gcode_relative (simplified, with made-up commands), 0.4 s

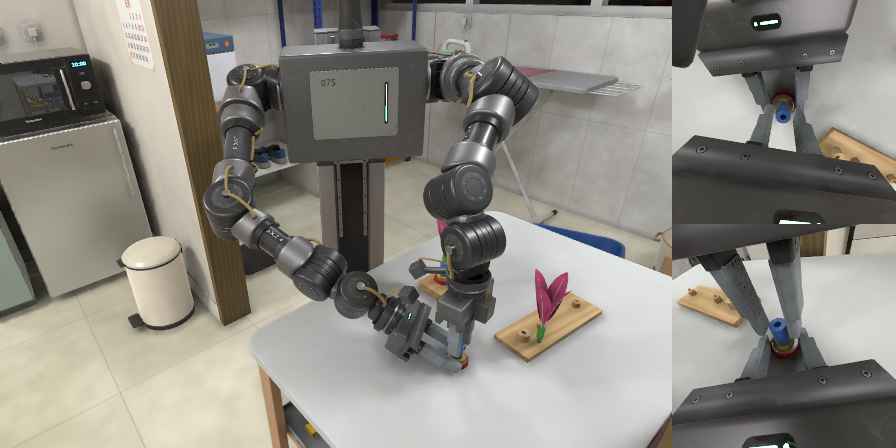R 658 128 795, 38 82 -42, 91 -42 0, 39. L 659 132 826, -1 0 -100, -71 70 0, 28. Base. Camera 1233 -89 1396, -88 2 -48, 5 100 -4

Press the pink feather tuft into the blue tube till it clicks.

T1 G91 G1 X0.0 Y0.0 Z0.0 A0.0 B0.0 C0.0 S32.5
T2 G91 G1 X-0.9 Y0.5 Z10.3 A0.0 B0.0 C0.5 S28.1
